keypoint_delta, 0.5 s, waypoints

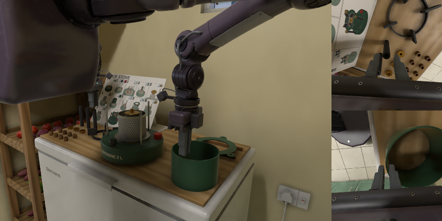R 58 269 590, -1 100 1, 57 0 82, 9. L -350 259 1085, 0 100 0, -25 0 -97, 29. Base. Camera 407, 0 25 97, 100 -2 0

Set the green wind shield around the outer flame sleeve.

R497538502499499493504500501 L500500500500500500500500500 B500500500
